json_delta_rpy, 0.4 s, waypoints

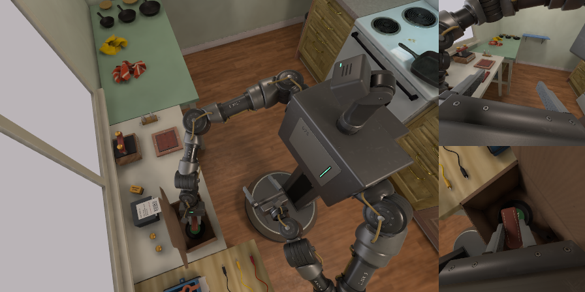R 617 -37 94, 17 40 -90, 91 -41 -1, 31. L 311 -20 317, 5 -97 -23, -99 -2 -13, 110. Base. Camera 533 172 1220, -15 -42 -90, -90 42 -4

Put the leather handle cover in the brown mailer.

{"right": {"position": {"x": 12.2, "y": 28.2, "z": -48.5}, "rotation": {"roll": -0.2, "pitch": -0.1, "yaw": 1.4}, "grip": 0.23}, "left": {"position": {"x": -0.1, "y": -0.2, "z": 0.0}}}
